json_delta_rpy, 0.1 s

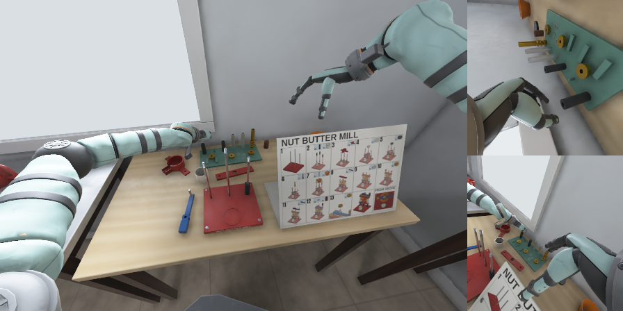R 580 -66 1183, -24 31 -92, 74 67 3, 81, tips 13 -10 103, 18 89 104, 3 90 105. L 692 325 939, 54 49 -68, -67 74 0, 17, tips 12 -19 105, 13 -61 106, 5 -37 62. Base. Head 14 35. Camera 147 22 1374, 72 20 -67, 24 -97 -3

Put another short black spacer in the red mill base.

{"left": {"position": {"x": 0.1, "y": -0.4, "z": -1.8}, "grip": 0.23}}
